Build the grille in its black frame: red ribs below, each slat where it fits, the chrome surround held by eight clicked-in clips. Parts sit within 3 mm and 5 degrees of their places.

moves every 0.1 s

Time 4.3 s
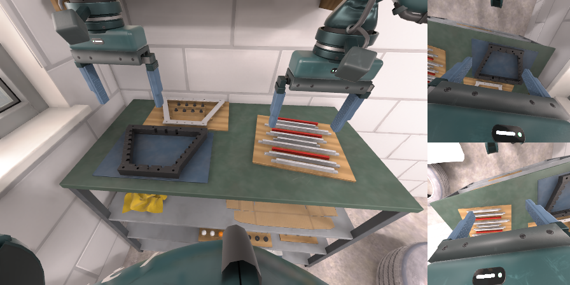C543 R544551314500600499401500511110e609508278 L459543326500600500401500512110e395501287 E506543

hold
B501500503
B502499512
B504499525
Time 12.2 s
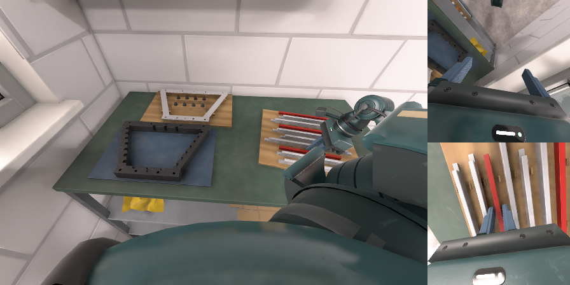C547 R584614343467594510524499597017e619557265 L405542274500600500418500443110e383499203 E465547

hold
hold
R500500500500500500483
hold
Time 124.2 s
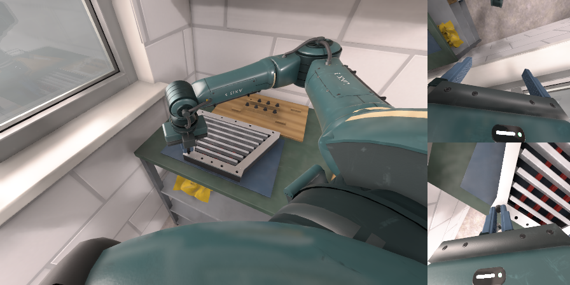C547 R480603336493598519594500533010e555536343 L405542274500600500418500443110e383499203 E465547

R500511500
R500512500
R500512499500499500500
R500510499
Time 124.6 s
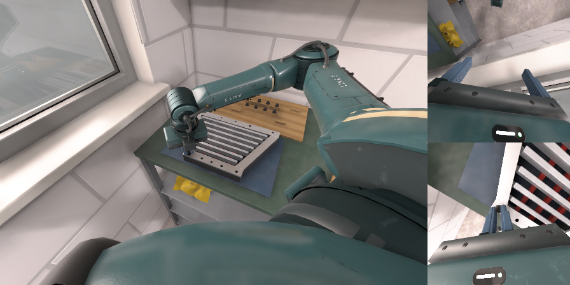C547 R479606336493598520594500534010e555538344 L405542274500600500418500443110e382500203 E465547

R500509499
R500504499
R500499499
R500498499
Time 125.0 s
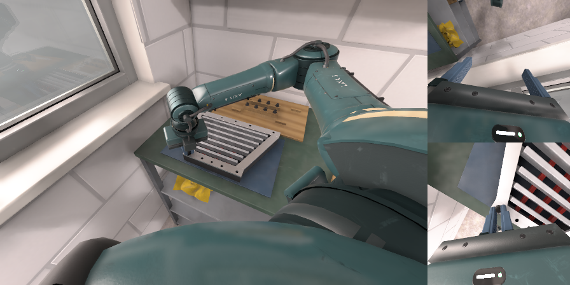C547 R480605336493598520594500534010e555538343 L405542274500600500418500443110e383500203 E465547

hold
hold
hold
R500498499500500500510
hold
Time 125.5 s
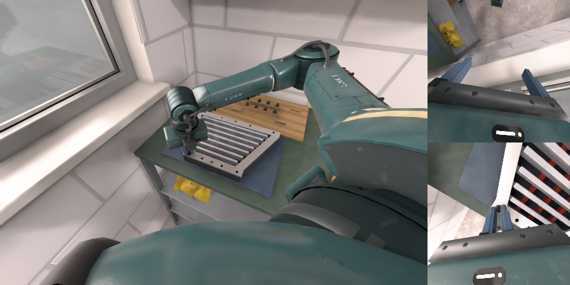C547 R480605336493598519594500534015e555538343 L405542274500600500418500443110e383499203 E465547

hold
hold
hold
hold
R504486504
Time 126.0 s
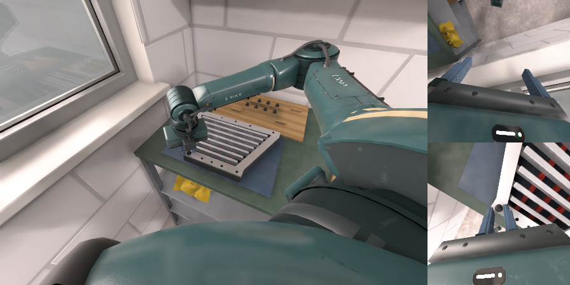C547 R480605336493598519594500534020e555538343 L405542274500600500418500443110e383499203 E465547

R510475511
R521480523499500500500
R531494534e535496491
R535500540e537499489
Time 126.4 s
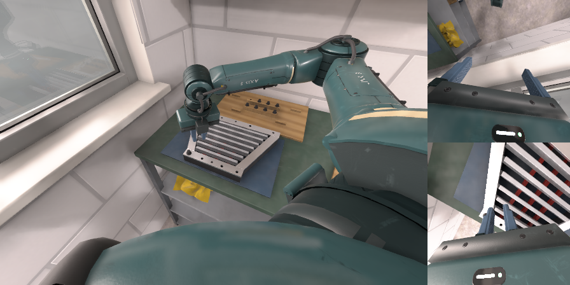C547 R488598345493598518594500534020e566535341 L405542274500600500418500443110e383500203 E465547

R536501540499500500500e535500487
R537501540e531502487
R536501540499500499500e526501488
R536501540
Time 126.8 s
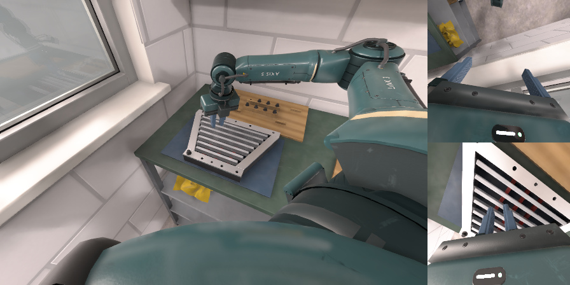C547 R503598362493598517594500534020e579535336 L405542274500600500418500443110e383500203 E465547

R536501539
R536501540499500500500
R536501540
R536500540499500499500
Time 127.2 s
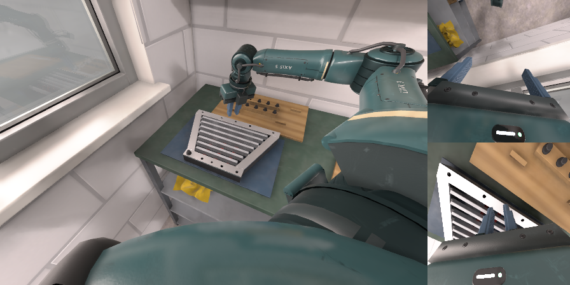C547 R520599381494599515594501534020e586536332 L405542274500600500418500443110e383500203 E465547

R535500539
R535501539
R536501539499500500500
R536500540
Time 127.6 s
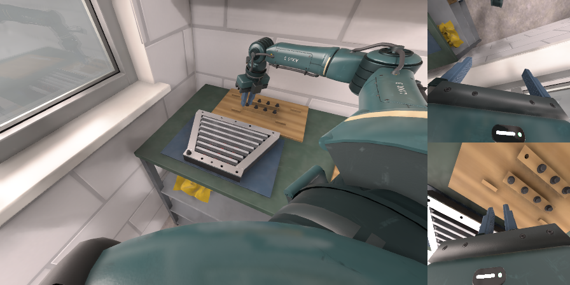C547 R535599398494599514594501534020e586537332 L405542274500600500418500443110e383500203 E465547

R535500540500500499500e487498508 Le500501500
R534501539500500499500
R533500538
R528501531499500500500
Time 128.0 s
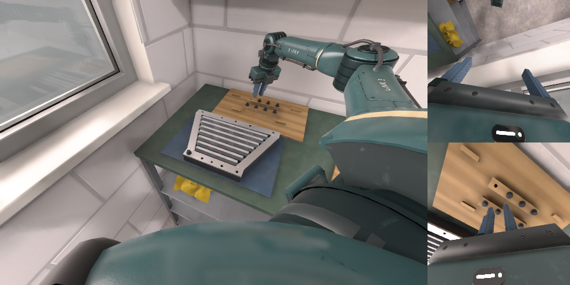C547 R550599415495599513594501534020e578537336 L405542274500600500418500443110e383500203 E465547

R521501523
R511501512
hold
hold
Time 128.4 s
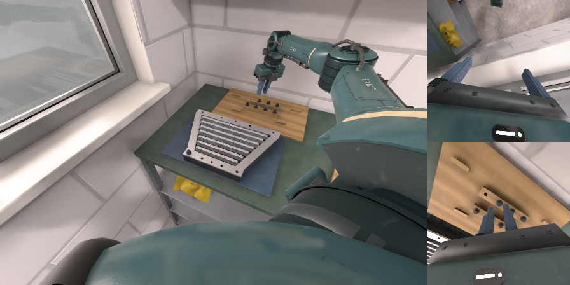C547 R554599420495599512594501534020e571538339 L405542274500600500418500443110e383500203 E465547

hold
R500510501
R500520501
R500525501500501499500
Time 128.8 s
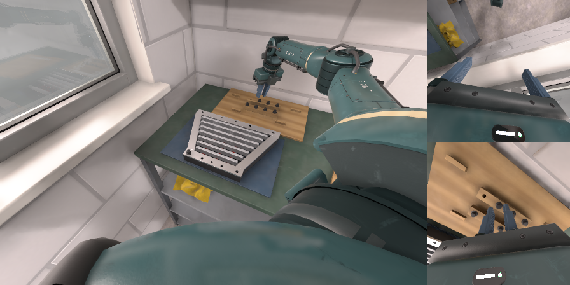C547 R554603420495599513594501534020e571540340 L405542274500600500418500443110e383500203 E465547

R500521501
R500513500
hold
hold
hold
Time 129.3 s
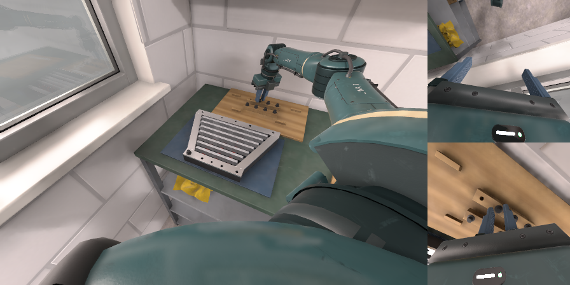C547 R554609420496599513594500533020e569542340 L405542274500600500418500443110e383500203 E465547

R500500500500499500480
hold
R500500500500500500500
hold
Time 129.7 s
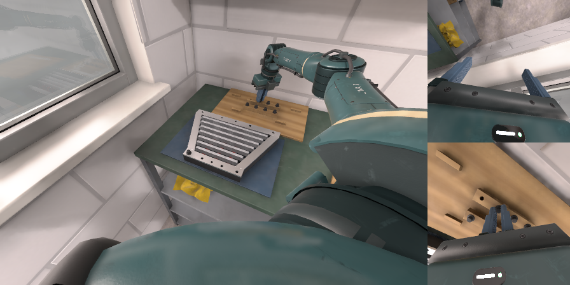C547 R554609420496599513594500534011e569542340 L405542274500600500418500443110e383500203 E465547

hold
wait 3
R500483500
R498467498
R491463486
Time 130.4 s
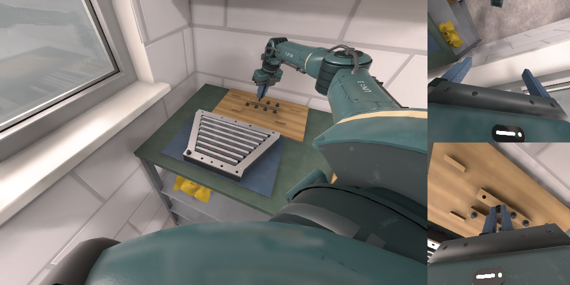C547 R554602420496599513594500534010e571539339 L405542274500600500418500443110e383500203 E465547

R482471473
R475483463
R470494458
R468500456
